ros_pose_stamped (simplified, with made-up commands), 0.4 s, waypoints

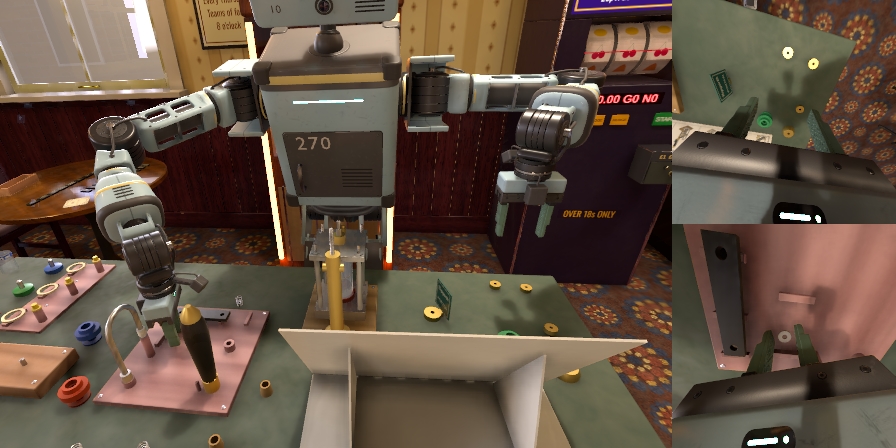R 517 -305 784, 0 1 -100, 94 34 0, 29. L 345 420 962, 0 0 -100, 0 100 0, 70. Base. Camera 1042 137 1346, -87 -13 -47, -12 99 -5
right_pose: {position: {x: 0.5171, y: -0.3046, z: 0.7841}, orientation: {x: -0.577, y: -0.817, z: -0.002, w: 0.001}}
right_gripper: {position: 0.0289}
left_pose: {position: {x: 0.3446, y: 0.4201, z: 0.9621}, orientation: {x: 0.001, y: -1.000, z: 0.000, w: 0.000}}
left_gripper: {position: 0.0695}
base: {forward: 0.0000, left: 0.0000, turn_left: 0.000}

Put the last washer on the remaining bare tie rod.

right_pose: {position: {x: 0.5170, y: -0.3047, z: 0.7811}, orientation: {x: -0.576, y: -0.817, z: -0.003, w: 0.002}}
right_gripper: {position: 0.0000}
left_pose: {position: {x: 0.3448, y: 0.4200, z: 0.9617}, orientation: {x: 0.001, y: -1.000, z: 0.000, w: 0.001}}
base: {forward: 0.0001, left: 0.0000, turn_left: 0.000}
